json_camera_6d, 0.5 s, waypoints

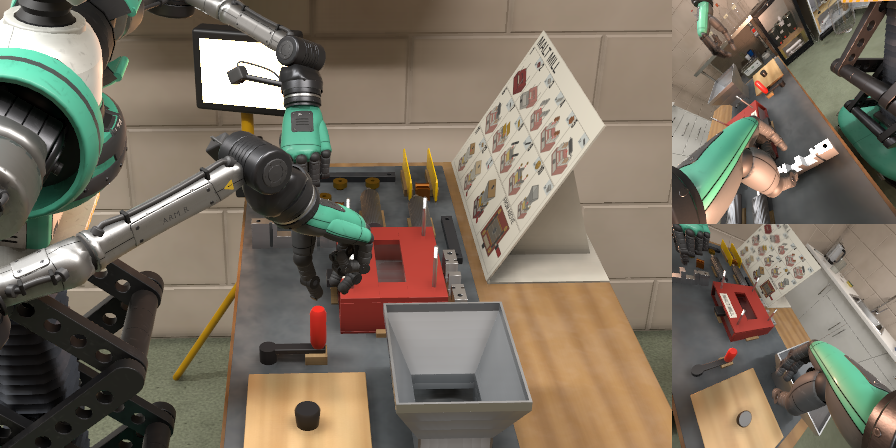R -9 71 1218, -1 87 49, 80 -29 52, 18, tips 15 31 124, 23 63 125, 6 64 125, -10 40 66, -21 39 60. L -66 -47 1635, -1 87 49, -6 -49 87, 19, tips 15 -23 124, 15 -71 125, 6 -43 74, -10 -40 66, -21 -39 60. Base. Camera 858, 0 -87 -49
{"right": {"position": [-0.009, 0.071, 1.218], "rotation": [-0.595, -0.395, 0.700, 0.803, -0.285, 0.523], "gripper": 0.018, "thumb": [0.015, 0.031, 0.124], "index": [0.023, 0.063, 0.125], "middle": [0.006, 0.064, 0.125], "ring": [-0.010, 0.040, 0.066], "little": [-0.021, 0.039, 0.060]}, "left": {"position": [-0.066, -0.047, 1.635], "rotation": [-0.998, 0.022, -0.062, -0.065, -0.487, 0.871], "gripper": 0.019, "thumb": [0.015, -0.023, 0.124], "index": [0.015, -0.071, 0.125], "middle": [0.006, -0.043, 0.074], "ring": [-0.010, -0.040, 0.066], "little": [-0.021, -0.039, 0.060]}, "base": [0.000, 0.000, 0.000]}

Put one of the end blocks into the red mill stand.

{"right": {"position": [-0.009, 0.071, 1.218], "rotation": [-0.595, -0.395, 0.700, 0.803, -0.287, 0.522], "gripper": 0.018, "thumb": [0.015, 0.031, 0.124], "index": [0.023, 0.063, 0.125], "middle": [0.006, 0.064, 0.125], "ring": [-0.010, 0.040, 0.066], "little": [-0.022, 0.039, 0.060]}, "left": {"position": [-0.066, -0.003, 1.654], "rotation": [-0.999, 0.010, -0.038, -0.038, -0.496, 0.868], "gripper": 0.020, "thumb": [0.015, -0.023, 0.124], "index": [0.015, -0.071, 0.125], "middle": [0.006, -0.043, 0.074], "ring": [-0.010, -0.040, 0.066], "little": [-0.021, -0.039, 0.060]}, "base": [0.000, 0.000, 0.000]}
